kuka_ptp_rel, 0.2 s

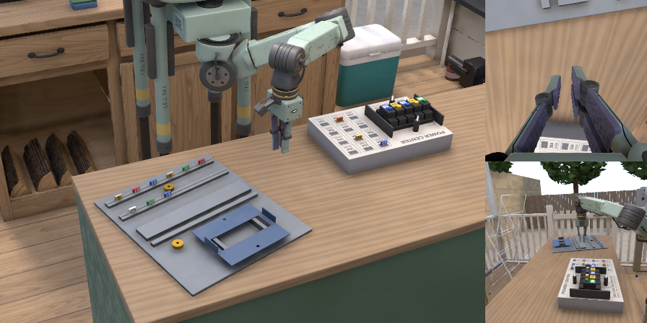R joints -65 113 71 113 61 97 28, 628 11 975, 0 0 -100, -99 -13 0, 14. Torso joints 588. Base. Camera 2031 -745 2005, -75 34 -56, 41 91 2

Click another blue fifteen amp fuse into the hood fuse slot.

PTP_REL {A1 6.88, A2 -0.63, A3 -0.41, A4 0.18, A5 0.19, A6 0.48, A7 -8.36}
